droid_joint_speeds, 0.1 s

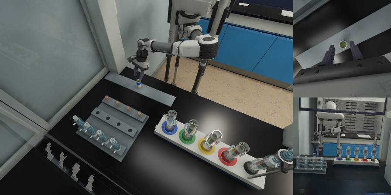R joints -40 106 94 136 102 73 -86, 611 -172 119, 33 -8 -94, -24 -97 -1, 44. Torso joints 655. Base. Camera 1169 265 862, -47 -32 -82, -51 86 -4

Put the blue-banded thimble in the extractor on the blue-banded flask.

[0.05, -0.09, 0.18, 0.00, 0.20, -0.05, -0.07, 0.60, 0.000, 0.000, 0.000, 0.00]
